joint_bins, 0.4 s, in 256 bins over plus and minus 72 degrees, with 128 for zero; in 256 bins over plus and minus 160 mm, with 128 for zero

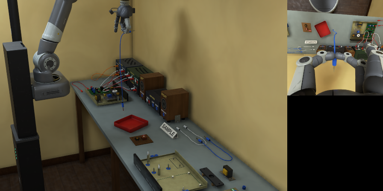R joints -7 18 11 78 -31 100 -101, 594 156 1392, 1 6 -100, 6 100 6, 0, tips 0 -12 158, 30 95 176, 0 9 160, -30 94 176. Torso joints 923. Base. Camera -302 -1992 1860, 40 84 -36, 90 -43 0

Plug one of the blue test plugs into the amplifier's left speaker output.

119 130 131 125 126 128 140 0 128 128 128 128 128 128 128 128 128 128 128 128 128 128 128 128
